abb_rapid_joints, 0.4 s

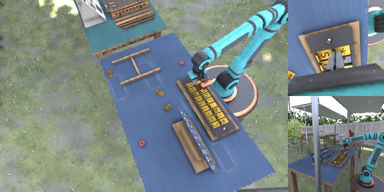R joints 10 -22 126 0 76 -85, 422 -61 894, 0 0 -100, -97 26 0, 3. Base. Camera 1014 324 1918, -22 -44 -87, -80 60 -10
MoveAbsJ [9.6,-21.5,125.9,-0.1,75.8,-84.6], vmax, fine, tool0;
g_MoveTo 3.4;
Set_base [0.0,0.0,0.0];

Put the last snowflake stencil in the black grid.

MoveAbsJ [9.5,-21.5,125.9,-0.1,75.9,-84.6], vmax, fine, tool0;
g_MoveTo 24.4;
Set_base [-0.1,0.0,0.0];
